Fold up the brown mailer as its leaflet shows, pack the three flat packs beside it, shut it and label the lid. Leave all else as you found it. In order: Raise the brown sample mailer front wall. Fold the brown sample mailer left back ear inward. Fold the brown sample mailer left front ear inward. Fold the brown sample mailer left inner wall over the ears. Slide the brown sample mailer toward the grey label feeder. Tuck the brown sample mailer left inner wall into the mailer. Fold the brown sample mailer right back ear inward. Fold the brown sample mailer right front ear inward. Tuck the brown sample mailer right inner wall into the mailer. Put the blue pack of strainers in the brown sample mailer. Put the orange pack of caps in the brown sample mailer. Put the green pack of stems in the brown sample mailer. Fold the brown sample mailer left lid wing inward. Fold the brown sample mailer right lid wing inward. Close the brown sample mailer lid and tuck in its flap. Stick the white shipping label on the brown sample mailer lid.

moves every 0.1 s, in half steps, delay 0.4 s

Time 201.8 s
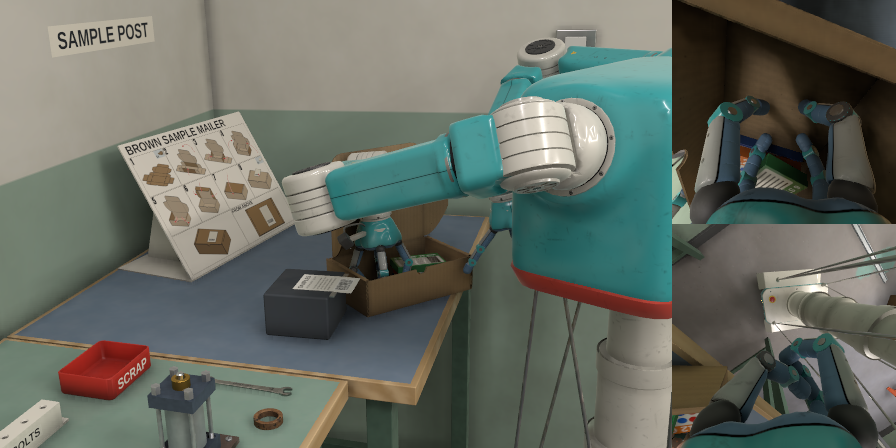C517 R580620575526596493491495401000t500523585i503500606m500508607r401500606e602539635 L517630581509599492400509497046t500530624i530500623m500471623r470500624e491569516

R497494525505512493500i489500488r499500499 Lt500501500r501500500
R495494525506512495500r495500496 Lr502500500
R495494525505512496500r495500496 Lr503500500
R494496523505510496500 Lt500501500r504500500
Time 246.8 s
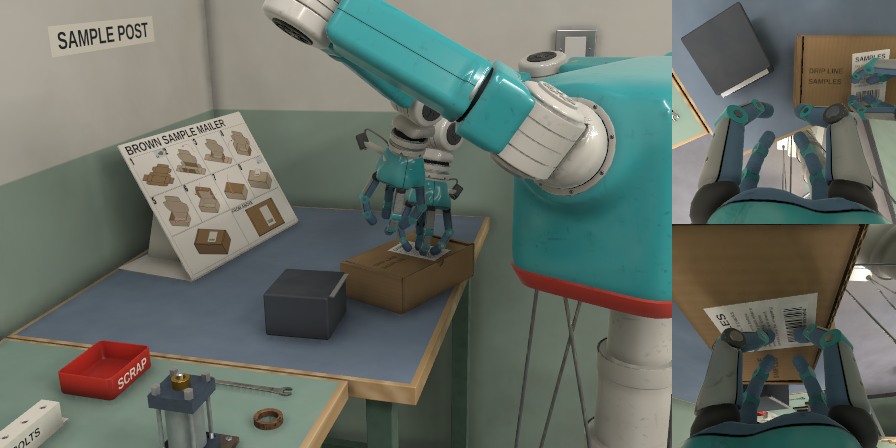C517 R536615586483597483505484401032t500478622i523500623m500524623r476500623e602545636 L518590552478596520498480598035t500524623i524500623m500476624r475500623e491500495

R568450585
R563468577
R548480557
R524490529
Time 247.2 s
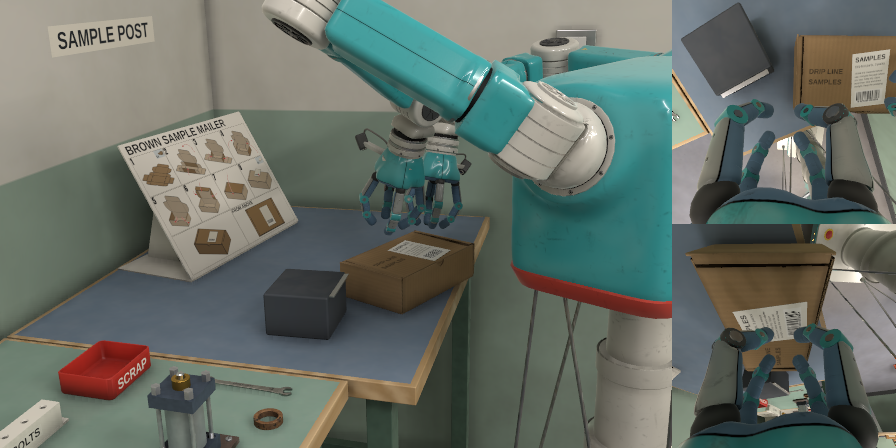C517 R542602594483597482505483402034t500476623i523500623m500524623r476500623e611537642 L518590553478596520498480598035t500524623i524500623m500476624r475500623e491500495

hold
Rt500499500
R499498497502500501500
hold
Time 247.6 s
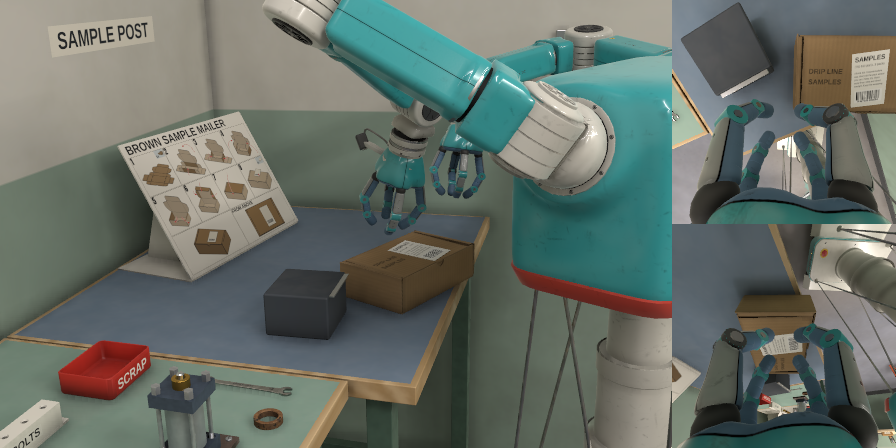C517 R555595611483597482505482402033t500477623i523500623m500524623r476500623e629533651 L518590553478596519498480598035t500524623i524500623m500476624r475500623e491500495

hold
R476514474508496496500t500493500i508500500m500508500r492500500
R450532449513492492500t500492500e411502463
R438538438516490491500
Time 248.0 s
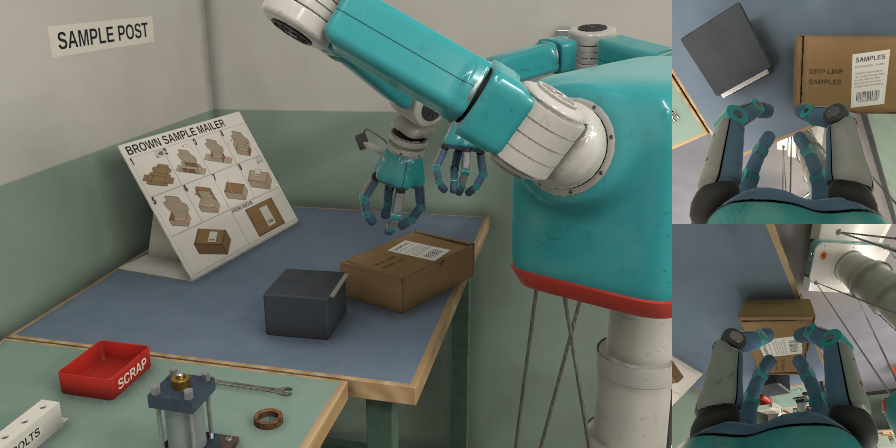C517 R556595612484597482505483402034t500476623i523500623m500524623r476500623e630533651 L518591553478596519498480598035t500524623i524500623m500476624r475500623e491500495

R439538441516488491500t500497500i504500500
R445538443516490491500
R450540446516490491500
R464544461513494492500
